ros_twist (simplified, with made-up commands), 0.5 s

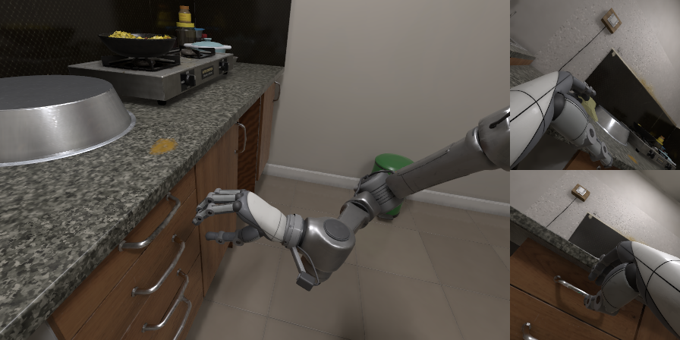R 645 -62 50, 89 9 -45, 46 -1 89, 28, tips 15 29 134, 25 72 135, 6 72 136, -11 73 131. L 596 321 247, 32 -95 -2, -89 -29 -35, 104, tips 9 10 133, 25 -112 135, 7 -113 135, -11 -113 131. Camera 481 289 399, 19 -85 -50, -97 -24 5

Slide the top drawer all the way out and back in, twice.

right_twist: {linear: {x: 0.005, y: 0.009, z: -0.005}, angular: {x: -0.08, y: -0.01, z: 0.02}}
right_gripper: {position: 0.028}
right_thumb: {thumb_x: 0.000, thumb_y: 0.000, thumb_z: 0.000}
right_index: {index_x: 0.000, index_y: 0.000, index_z: 0.000}
right_middle: {middle_x: 0.000, middle_y: 0.000, middle_z: 0.000}
right_ring: {ring_x: 0.000, ring_y: 0.000, ring_z: 0.000}
left_twist: {linear: {x: 0.000, y: 0.000, z: 0.000}, angular: {x: 0.00, y: 0.00, z: 0.00}}
left_gripper: {position: 0.104}
left_thumb: {thumb_x: 0.000, thumb_y: 0.000, thumb_z: 0.000}
left_index: {index_x: 0.000, index_y: 0.000, index_z: 0.000}
left_middle: {middle_x: 0.000, middle_y: 0.000, middle_z: 0.000}
left_ring: {ring_x: 0.000, ring_y: 0.000, ring_z: 0.000}
